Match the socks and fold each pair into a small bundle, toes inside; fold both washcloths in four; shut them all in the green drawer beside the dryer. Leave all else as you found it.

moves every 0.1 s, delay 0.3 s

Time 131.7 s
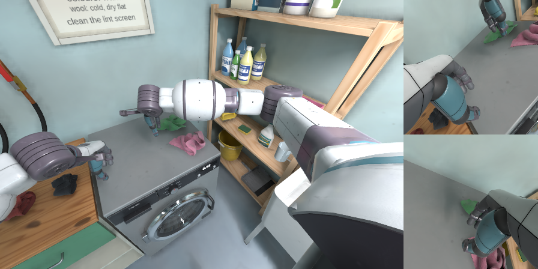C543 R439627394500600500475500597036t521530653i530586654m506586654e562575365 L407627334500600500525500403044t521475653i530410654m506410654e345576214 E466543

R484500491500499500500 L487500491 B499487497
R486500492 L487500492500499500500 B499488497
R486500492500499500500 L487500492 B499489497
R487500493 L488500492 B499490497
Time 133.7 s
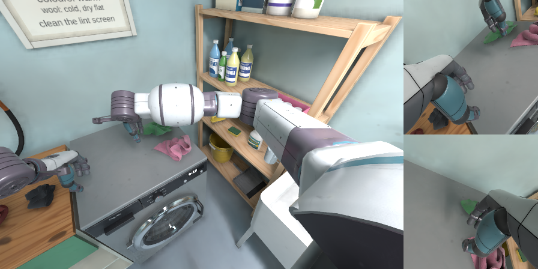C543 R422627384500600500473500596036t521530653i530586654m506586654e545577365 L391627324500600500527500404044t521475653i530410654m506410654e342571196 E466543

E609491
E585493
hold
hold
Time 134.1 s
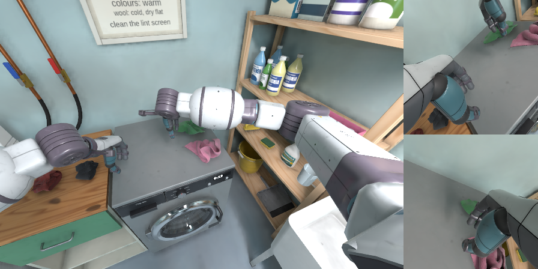C542 R471628399500600500502500600036t521530653i530586654m506586654e584578344 L424627351500600500498500400044t521475653i530410654m506410654e339572243 E483542

hold
hold
hold
hold
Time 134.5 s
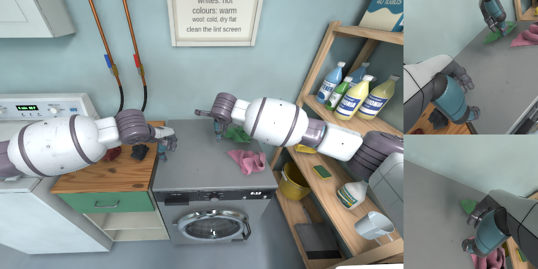C541 R521628399500600500531500595036t521530653i530586654m506586654e613578314 L462628366500600500469500405044t521475653i530410654m506410654e350573287 E500540

hold
R508499504500498500500t500498500i500502500m500502500 L507500501499499500500t500497500i500502500m500503500
R517498508500495500500 L514500503498497500500i500501500m500501500
R529497513500493500500 L525500506497495501500t501490499i500505499m500503499
R537496516500490501500 L533501508496494501500t500499500i500501500m500501500
R544496520500488501500e528489481 L539502509495493501500t500496500i500503500m500502500
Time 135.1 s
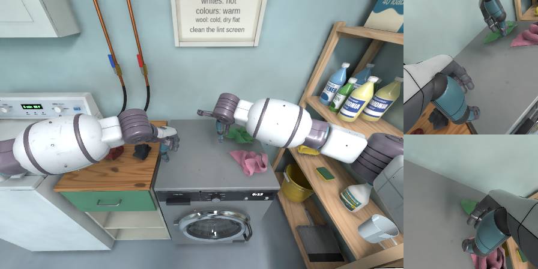C540 R523628399500600500531500595037t521530653i530586654m506587654e615578313 L464628366500600500469500405043t521474653i530411654m506410654e351573289 E500540

R546496521500487501500e528487481 L542502509495492501500t499503501i500498501m500500501
R546496521501486501500e526488481 L543501509495491501500i500500501e544505537
R545497519501486501500 L544502509495491501500e546505535
R545497519501486501500 L544502510495491501500t500501500e547504533
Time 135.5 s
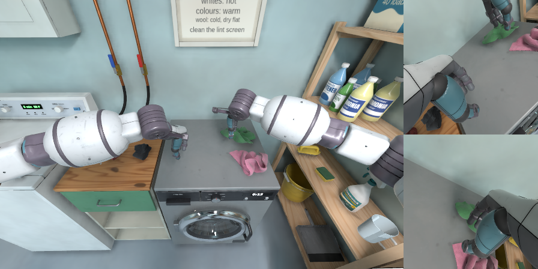C540 R536627405500600499518500598040t521528653i530588654m505588654e623576307 L475628369500600494477494403036t522469653i530413654m506413654e362576300 E500540

R543497517500487500500 L544503510495491501500e549505530
R542500516500487500500 L544504510495491501500e549505527
R539499515501486501500 L544503510495492501500e550504524
R539500513501486501500 L544504510494492500500e550504521
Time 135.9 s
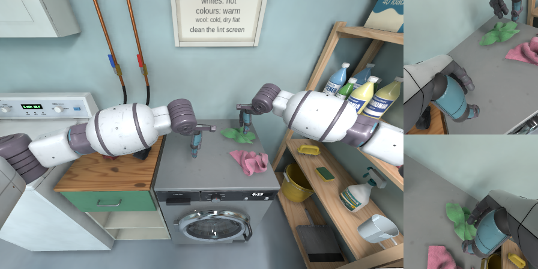C540 R554625413500600500499500600040t521528653i530588654m505588654e633571300 L493629372500599487489487401037t521471653i530413655m506413655e380578314 E500540

R537501511500486501500 L544506510494491500500e550505518
R536501511500485500500 L544508510494491499500e550506515
R535502512500485500500 L544510510495491499500e549507512
R533504511501485500500 L544513510495491499500e549507510
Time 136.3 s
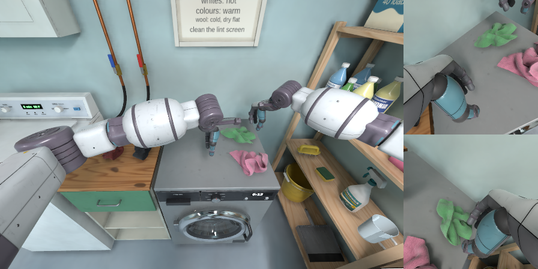C540 R571625419500600500479500598040t521528653i530588654m505588654e637569296 L510631376501598478501478402037t521471653i530413655m506413655e400580324 E500540

R532504510501485500500 L544514510494491499500e550507508
R531505509500485500500 L545515510494491499500e551507506
R530506508500485500500 L545516510495491499500e551507503
R527507506500486500500 L542516510495492499500e548506501
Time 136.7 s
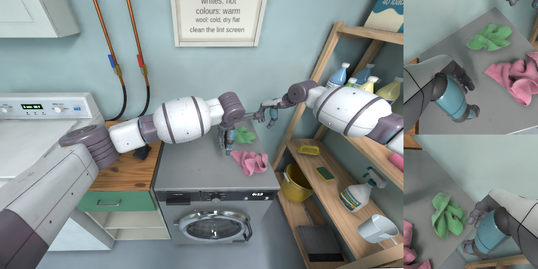C540 R585626423500600500460500591040t521528653i530588654m505588654e638569295 L528634379505595470513470406038t521471653i530413655m506413655e420583329 E500540

R523506505501488500500 L536516509496493499500e543504499
R517505504500491500500 L529513507497494499500
R512503502500493500500 L521509504498496499500
R506501501 L511505502499498499500
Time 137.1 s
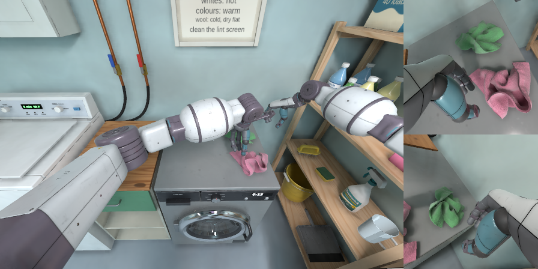C541 R597629426500600500442500581040t521528653i530588654m505588654e636571296 L546640383510592463524461411038t521471653i530413655m506413655e441585331 E500540

hold
R499500500
hold
hold
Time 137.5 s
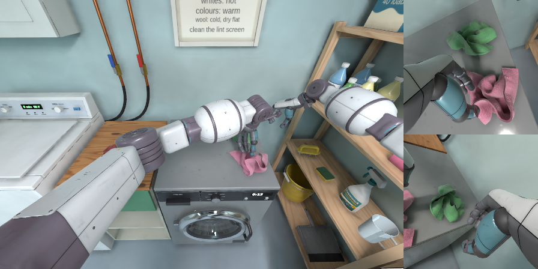C541 R602630427499600500434499575040t521528653i530588654m505588654e634572298 L555644385513590459529457414038t521471653i530413655m506413655e453586330 E500540

L501504498
L502508496
L503514493
L504518492
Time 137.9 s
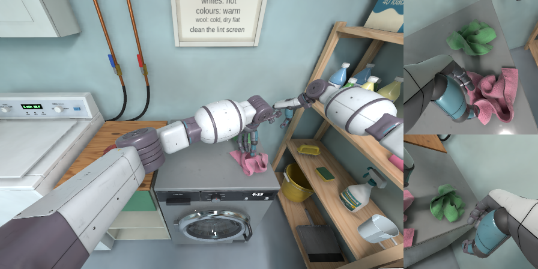C540 R602630427500600500434500575040t521528653i530588654m505588654e634572299 L556644385513591460529458414038t521471653i530413655m506413655e453586330 E500540

L504520490
L504520490
L504516492
L503512495e501503498
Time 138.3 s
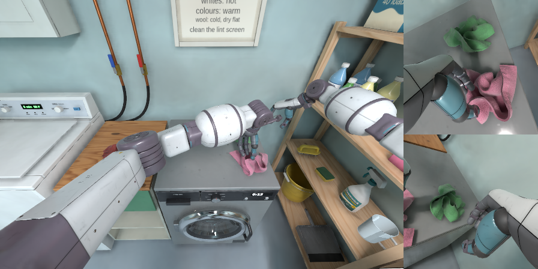C540 R602630427500600500434500575040t521528653i530588654m505588654e634572299 L557649382513591460529458414038t521471653i530413655m506413655e453589329 E500540

L501506497
hold
L500501499
L500501500
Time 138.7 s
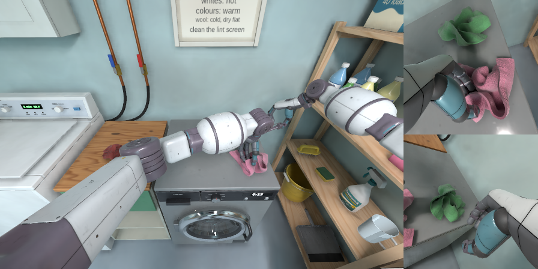C540 R602630427500600500434500575040t521528653i530588654m505588654e634572299 L558656379513591460529458414037t521471653i530413655m506413655e454593328 E500540

hold
hold
Lt500498500i500503500m500502500
Lt500495500i500507500m500506500
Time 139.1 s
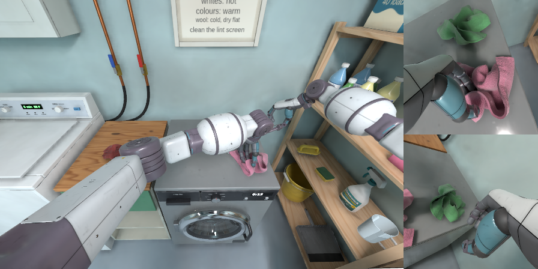C540 R602630428500600500434500575040t521528653i530588654m505588654e634572299 L558657379513591460529458414037t521471653i530413655m506413655e453593328 E500540

Lt500495500
Lt500495500i500507500m500506500
Lt500496500i500507500m500506500
Lt500496500i500507500m500506500
Lt500496500i500507500m500506500
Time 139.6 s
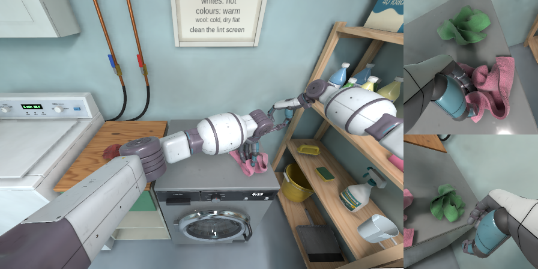C540 R602630428500600500434500575040t521528653i530588654m505588654e634572299 L558657379513591460529458414027t521467653i530419655m506418655e453593328 E500540

Lt500495500i500507500m500506500
Lt500495500i500507500m500506500
Lt500495500i500508499m500506499
Lt500495500i500508499m500506500
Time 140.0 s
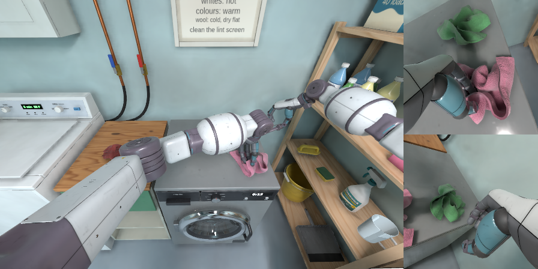C540 R602630428500600500434500575040t521528653i530588654m505588654e634572299 L558657379513591460529458414015t522462653i530428655m506425655e453593328 E500540

Lt500495500i500507499m500506500
Lt500494500m500505500
Lt500493499m500506499
Lt500491498i500506498m500503499
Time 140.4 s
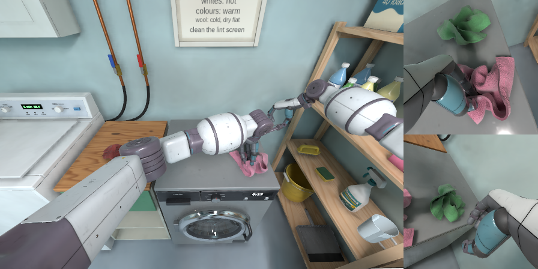C540 R602630428500600500434500575040t521528653i530588654m505588654e634572299 L558657379513591460529458414003t522457654i530436655m506432655e453593328 E500540

Lt501480494i499513495m500506497
Lt502471489i498519492m501509495
Lt503468487i498521491m501510494
Lm501509495
hold
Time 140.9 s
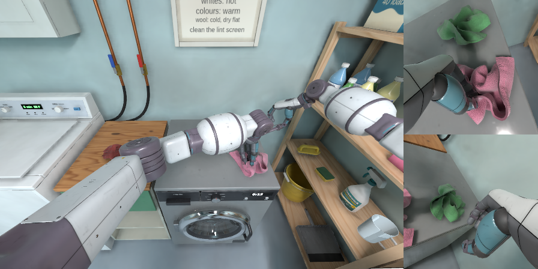C540 R602630428500600500434500575040t521528653i530588654m505588654e634572299 L558657379513591460529458414000t522457655i530437655m506436655e453593328 E500540

hold
hold
hold
hold
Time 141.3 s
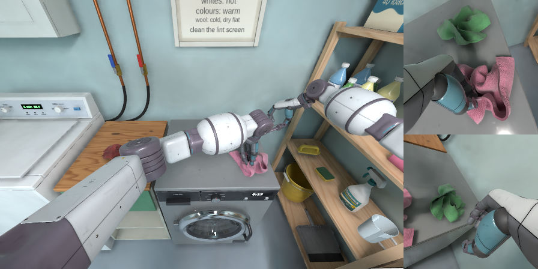C540 R602630428500600500434500575040t521528653i530588654m505588654e634572299 L558657379513591460529458414000t522456654i530439654m506438653e453593328 E500540

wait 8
L499495499502501500500
L497489499504502501500
L493483498507504502500
L490480497509505503500
L486480497510506503500
L484482498509506502500
L481485499508506502500
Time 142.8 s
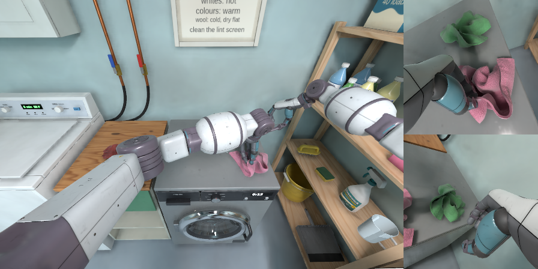C541 R602630428500600500434500575040t521528653i530588654m505588654e634572299 L557653379511593464527462411000t522456654i530439654m506438653e451591328 E500540

L478486500508507501500e471489503
L475486501509507501500e468488503
L473488502509506501500
L471490502508506502500
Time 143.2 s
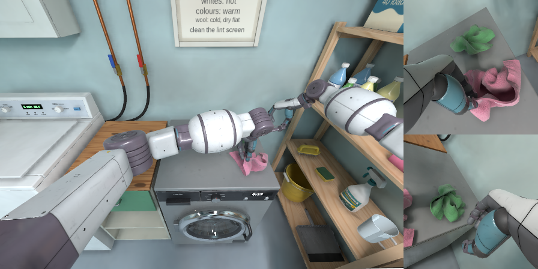C540 R602630428500600500434500575040t521528653i530588654m505588654e634572299 L550646378506597476520475405000t522456654i530439654m506438653e442588330 E500540

L470491504508506502500
L470493505508506501500
L471497504507505501500e467494495
L475498504505504501500e473494496
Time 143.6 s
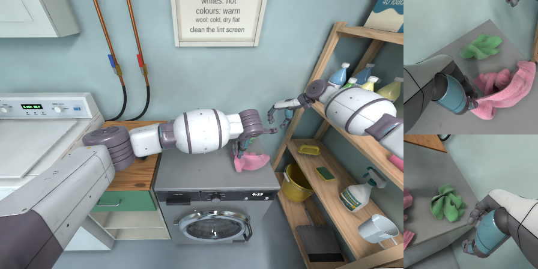C540 R602630427500600500434500575040t521528653i530588654m505588654e634572299 L540641379503599488512488401000t522456654i530439654m506438653e429584330 E500540

L482498503504503501500e480495497
L490501501
hold
hold
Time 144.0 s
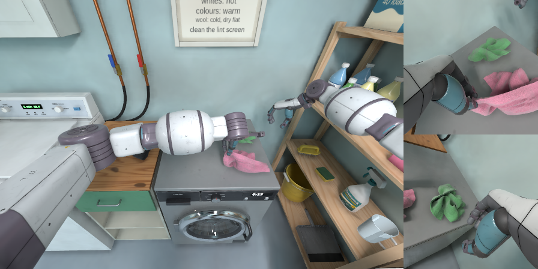C540 R602630428500600500434500575040t521528653i530588654m505588654e634572299 L528639382501600498505498400000t522456654i530439654m506438653e416582329 E500540

hold
hold
R500500498499501501500 L499497501500501500500
R501500497498503503500 L499493501
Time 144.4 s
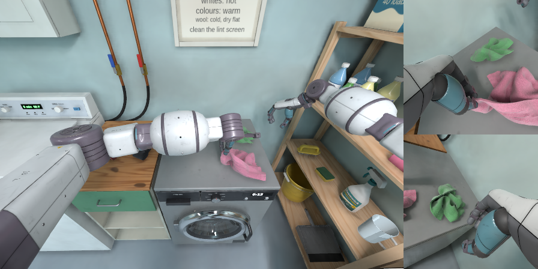C540 R602630427500600500434500575040t521528653i530588654m505588654e634572299 L526639382500600500503500400000t522456654i530439654m506438653e413581328 E500540

R502500494496506506500 L499487501
R503500491495508508500 L499484501
R503500488494509510500 L498480502500501500500
R503500487493509511500 L497477502e496487502
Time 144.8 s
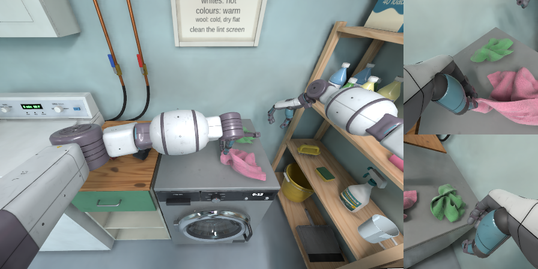C541 R602630427498600499435500576040t521528653i530588654m505588654e634572298 L525638382500600500503500400000t522456654i530439654m506438653e413581328 E500540

R502501486493510511500 L496476502500501500500e495485502
R501500485493510511500 L496475502500501500500e495485502
R501502483493510511500 L495475502e494487502
R500500484493510512500 L495474502500501500500e494487502
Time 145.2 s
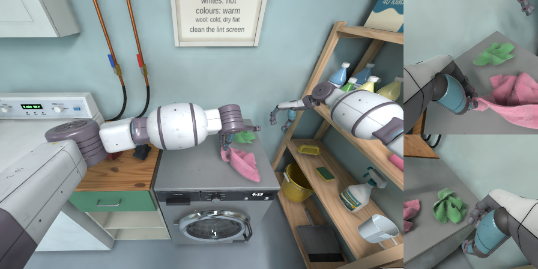C540 R603630422485599492444498583040t521528653i530588654m505588654e637573295 L525630383500600500502500400000t522456654i530439654m506438653e411577329 E500540

R501501483494510512500 L494473502e493486501
R500501482494510512500 L494472502501502500500e493485501
R497502480495509512500 L493472502e492485500
R492503479496508513500 L492471502502502500500e491485500
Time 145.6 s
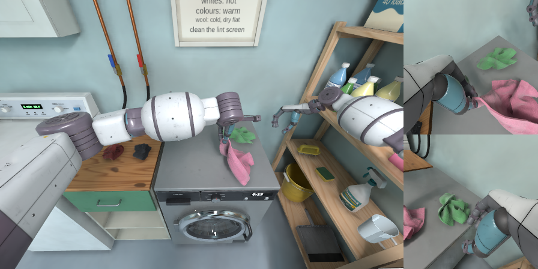C540 R602630416468594486457499590040t521528653i530588654m505588654e641575289 L523620384500600500500500400000t522456654i530439654m506438653e409572330 E500540

R489504477496508514500 L490470502503501500500
R485506476496508514500 L489470502503502500500
R482506475497508514500 L488469502503502500500
R480506475497508513500 L488467502
